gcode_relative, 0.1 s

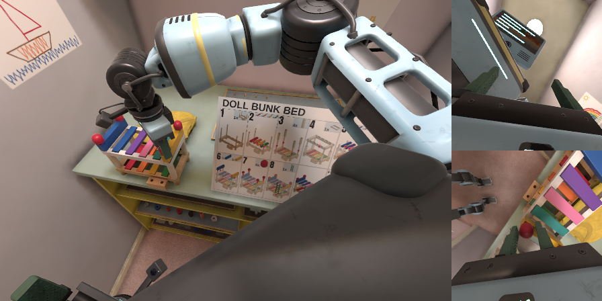R 518 -52 179, 0 0 -100, 99 14 0, 35. L 225 92 306, 0 -20 98, 77 63 13, 110. Base. Head -30 50. Camera 162 -39 548, 56 -32 -77, -50 -87 0

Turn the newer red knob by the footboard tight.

T1 G91 G1 X0.2 Y-0.2 Z-0.4 A0.0 B0.0 C11.8 S35.3
